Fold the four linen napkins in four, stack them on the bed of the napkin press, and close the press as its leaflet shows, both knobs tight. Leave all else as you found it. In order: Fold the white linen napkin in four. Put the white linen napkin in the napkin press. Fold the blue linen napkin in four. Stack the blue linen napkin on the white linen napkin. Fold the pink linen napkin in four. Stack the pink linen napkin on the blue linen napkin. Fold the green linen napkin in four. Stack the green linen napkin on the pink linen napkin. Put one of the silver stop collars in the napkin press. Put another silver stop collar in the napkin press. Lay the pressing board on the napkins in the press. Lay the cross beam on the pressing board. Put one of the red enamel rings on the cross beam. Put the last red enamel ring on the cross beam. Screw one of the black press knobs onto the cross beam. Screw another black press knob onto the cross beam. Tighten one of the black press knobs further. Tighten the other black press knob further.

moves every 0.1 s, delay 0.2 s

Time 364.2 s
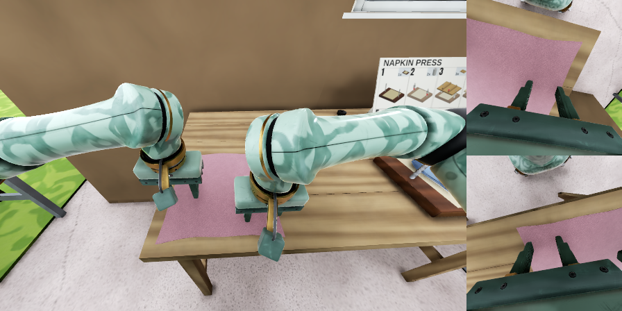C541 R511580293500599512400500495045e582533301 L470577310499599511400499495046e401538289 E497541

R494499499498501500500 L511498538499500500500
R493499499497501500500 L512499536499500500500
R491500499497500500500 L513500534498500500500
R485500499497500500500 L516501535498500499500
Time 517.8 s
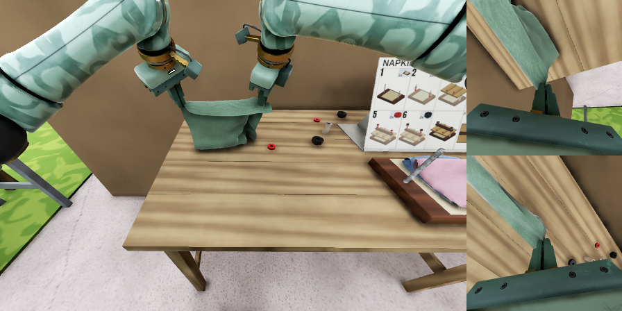C541 R517545358499591541548464580002e578506295 L461545356498591541431529433002e410527292 E497541

R502512478494500500500 L501513478493500500500
R502513479494500500500 L501513479493500500500
R502512479495500500500 L501513479495500500500
R501512479496500500500 L502512479497500500500
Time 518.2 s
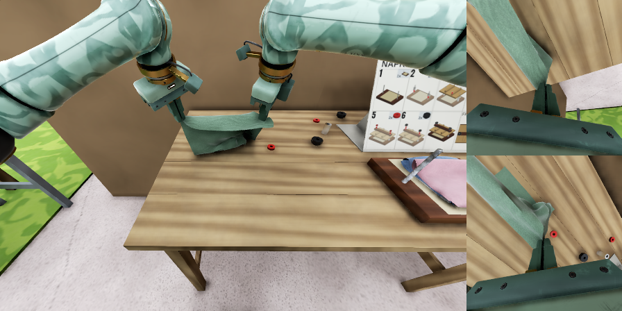C541 R518552349499595533548472583002e581507295 L461552347499595532431523431002e406527291 E497541

R501512479497500500500 L502512479497500500500
R502512479497500500500 L501512479497500500500
R502512479 L501512479497500500500
R501511478498500500500 L502511479497500500500
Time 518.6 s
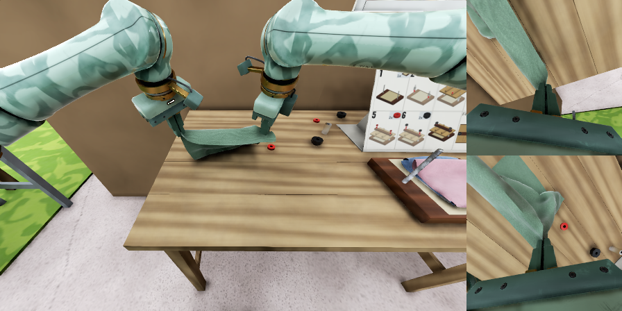C541 R519558340499596528548476584002e585508293 L462558338499596529431520430002e402528289 E497541

R502511478497500500500 L502511478498500500500
R502511479497500500500 L501511478498500500500
R502511478497500500500 L501511478497500500500
R501510478 L502510479497500500500e494504498
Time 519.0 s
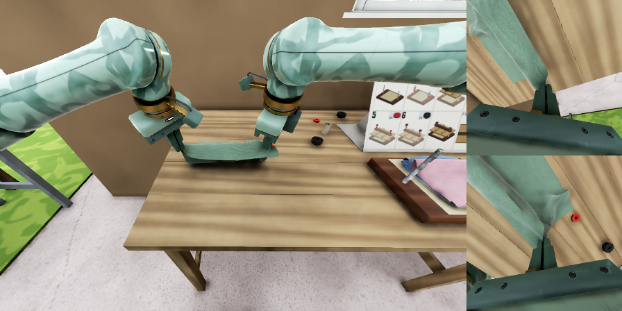C541 R520563330499597525548478585002e589508292 L463563329499597526431518429002e399530287 E497541

R501510478498500500500 L502509478497500500500e496505499
R502509478497500499500 L501509478497500500500e496503498
R502508478 L501508478
R501508477498500500500 L502509477498500500500
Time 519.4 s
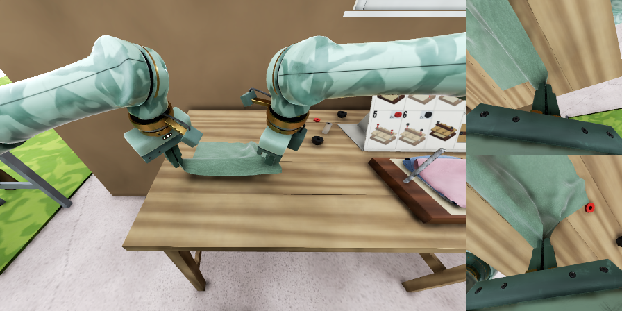C541 R520567320500598522548481586002e591508291 L463567319499598522431515429002e396530286 E497541

R501508478 L502509478
R502508478498499500500 L502508478
R502508478 L501507477499500500500
R502508477498500500500 L502507476498500500500
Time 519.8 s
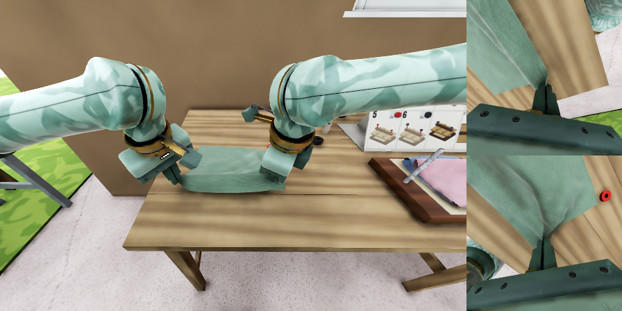C541 R521571311499598520547483586002e593508290 L464571309499598520431514429002e394531284 E497541

R502507477 L502507477
R502506478 L501506478499499500500
R501504482499500500500 L501504481499499500500
R500503487 L501503486
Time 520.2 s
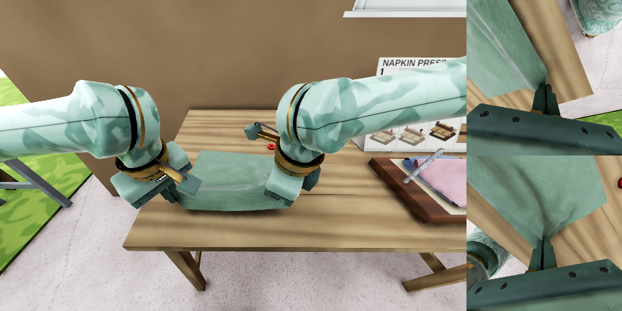C541 R522575301499598518547484587002e594507289 L465575299500598519432514428002e393530284 E497541

R500502493 L501502493499500500500
R500500498499499500500
hold
R500499499500500500500
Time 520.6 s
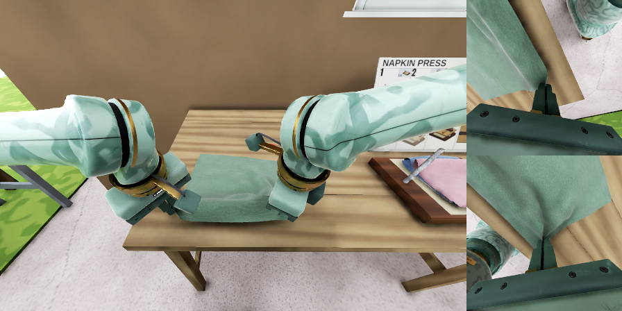C541 R522576298499598518547485587002e594507289 L465576296499598518432513428002e393530284 E497541

hold
hold
R500500495499501500500 L500499498499501500500
R500500489498503500500 L500499496498502500500
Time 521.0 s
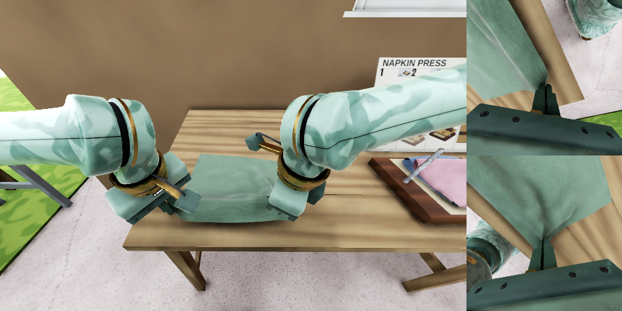C541 R522575297499598517547485587002e594507289 L465576296500598518432513428002e393530284 E497541

R500499484498504500500 L501500494498502500500
R499500481497505500500 L501500492498503500500
R499500482496505501500 L501500493498503500500
R499500484496505501500 L500501494497503500500
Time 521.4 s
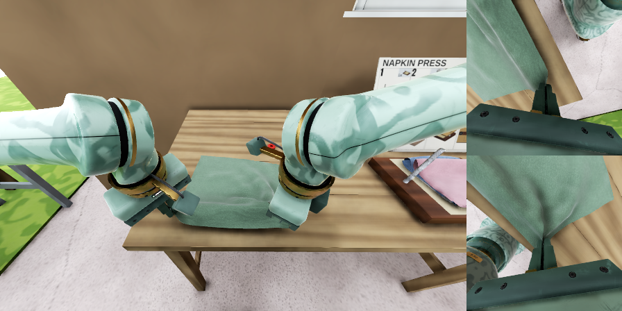C541 R522576292500599515551487585002e593505289 L466576294500599515430511429002e393530284 E497541

R500500487496505500500 L501501495497503501500
R500501490496506500500 L500501496498503500500
R500502495497505500500 L500503496498503500500
R500505498497504500500 L500505497497503500500
